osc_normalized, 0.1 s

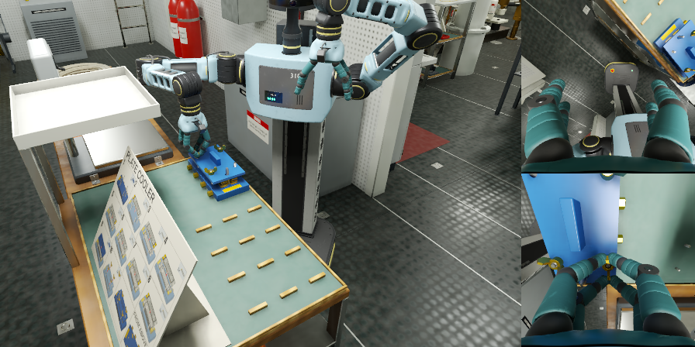R 402 -215 102, 0 0 -100, 77 -64 0, 0, tips 18 -8 131, 19 6 131, -19 8 130, -19 -6 130. L 372 176 341, 0 0 -100, 0 -100 0, 112, tips 19 66 131, 19 -66 131, -19 -66 131, -19 66 131. Base. Camera 1299 331 710, -78 -28 -56, -33 94 -2

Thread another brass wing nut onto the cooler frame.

[-0.001, 0.006, 0.000, 0.001, 0.001, -0.315, 1.00, 0.000, 0.000, 0.000, 0.000, 0.000, 0.000, 0.000, 0.000, 0.000, 0.000, 0.000, 0.000, 0.000, 0.000, 0.000, 0.000, 0.000, 0.000, -1.00, 0.000, 0.000, 0.000, 0.000, 0.000, 0.000, 0.000, 0.000, 0.000, 0.000, 0.000, 0.000, 0.000, 0.000, 0.000]
